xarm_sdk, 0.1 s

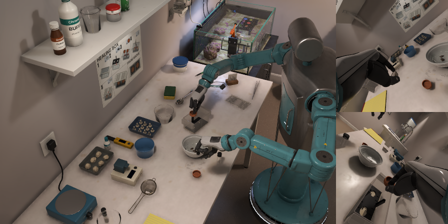R 600 -70 110, 17 17 -97, 67 71 24, 0, tips 16 38 124, 17 50 125, 6 45 62. L 600 324 196, 30 -11 -95, -89 33 -32, 9, tips 15 -30 124, 15 -64 125, 7 -44 74. Base. Camera 744 1374 1288, 0 -77 -63, -100 2 -2
right.set_servo_cartesian([600.3, -70.3, 109.8, 166.3, 0.3, 136.6])
right.set_gripper_position(0)
right.move_thumb(15.5, 37.8, 124.4)
right.move_index(16.8, 50.2, 125.1)
right.move_middle(6.1, 44.7, 62.5)
left.set_servo_cartesian([599.7, 324.1, 196.2, -161.4, 0.0, -110.1])
left.set_gripper_position(80)
left.move_thumb(15.3, -29.8, 124.2)
left.move_index(15.3, -63.7, 125.4)
left.move_middle(6.6, -44.0, 74.3)
base.move(0.0, 0.0, 0.0)

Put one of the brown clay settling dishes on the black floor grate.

right.set_servo_cartesian([600.3, -71.1, 107.3, 166.3, 0.3, 136.5])
right.move_thumb(18.3, 52.5, 119.3)
right.move_index(17.9, 44.4, 121.9)
right.move_middle(6.1, 44.8, 62.4)
left.set_servo_cartesian([599.5, 324.1, 196.6, -161.4, 0.0, -110.1])
left.set_gripper_position(78)
left.move_thumb(15.3, -29.6, 124.3)
left.move_index(15.3, -63.9, 125.3)
left.move_middle(6.5, -43.9, 74.2)
base.move(0.0, 0.2, 0.0)
